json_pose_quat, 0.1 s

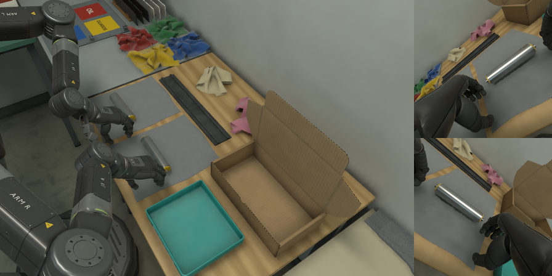R 340 -238 45, 0 0 -100, 100 -1 0, 45, tips 14 17 125, 21 76 125, 4 77 125, -13 77 121, -28 79 110. L 345 -37 46, 1 0 -100, -100 1 -1, 45, tips 15 -17 125, 21 -77 126, 4 -77 126, -13 -77 121, -28 -79 109. Base. Camera 211 -774 841, 36 55 -76, 84 -55 0
{"right": {"position": [0.340, -0.238, 0.045], "rotation": [0.002, -0.709, -0.705, 0.000], "gripper": 0.045, "thumb": [0.014, 0.017, 0.125], "index": [0.021, 0.076, 0.125], "middle": [0.004, 0.077, 0.125], "ring": [-0.013, 0.077, 0.121], "little": [-0.028, 0.079, 0.110]}, "left": {"position": [0.345, -0.037, 0.046], "rotation": [0.002, -0.704, 0.710, -0.003], "gripper": 0.045, "thumb": [0.015, -0.017, 0.125], "index": [0.021, -0.077, 0.126], "middle": [0.004, -0.077, 0.126], "ring": [-0.013, -0.077, 0.121], "little": [-0.028, -0.079, 0.109]}, "base": [0.000, 0.000, 0.000]}

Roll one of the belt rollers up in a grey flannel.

{"right": {"position": [0.338, -0.243, 0.036], "gripper": 0.044, "index": [0.021, 0.077, 0.125], "little": [-0.028, 0.080, 0.110]}, "left": {"position": [0.342, -0.046, 0.037], "rotation": [0.001, -0.704, 0.710, -0.004], "gripper": 0.044, "thumb": [0.016, -0.017, 0.125], "index": [0.021, -0.076, 0.126]}}
